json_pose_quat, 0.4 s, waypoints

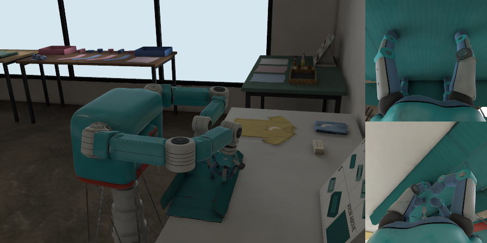R 460 -42 48, -9 0 -100, -100 0 9, 2, tips 0 4 121, 19 0 91, 0 20 91, -19 0 91. L 339 86 12, 0 0 -100, 70 -71 0, 126, tips 0 73 123, 74 0 123, 0 -73 123, -73 0 123. Base. Camera 689 -1294 781, -28 89 -35, 96 28 -4
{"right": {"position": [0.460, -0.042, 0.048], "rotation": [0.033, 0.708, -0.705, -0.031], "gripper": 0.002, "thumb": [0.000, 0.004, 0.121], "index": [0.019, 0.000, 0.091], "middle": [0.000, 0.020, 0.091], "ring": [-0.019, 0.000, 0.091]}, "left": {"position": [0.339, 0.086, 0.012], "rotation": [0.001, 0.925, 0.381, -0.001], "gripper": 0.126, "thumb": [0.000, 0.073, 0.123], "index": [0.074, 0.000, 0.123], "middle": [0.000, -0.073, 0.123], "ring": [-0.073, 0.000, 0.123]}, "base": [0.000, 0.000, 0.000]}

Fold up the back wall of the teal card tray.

{"right": {"position": [0.462, -0.042, 0.046], "rotation": [0.036, 0.707, -0.705, -0.034], "thumb": [0.000, 0.004, 0.122], "index": [0.020, 0.000, 0.091], "ring": [-0.020, 0.000, 0.092]}, "left": {"position": [0.339, 0.087, -0.003], "rotation": [-0.008, 0.923, 0.385, -0.013], "gripper": 0.118, "thumb": [0.000, 0.068, 0.125], "index": [0.061, 0.000, 0.127], "middle": [0.000, -0.063, 0.126], "ring": [-0.071, 0.000, 0.124]}}
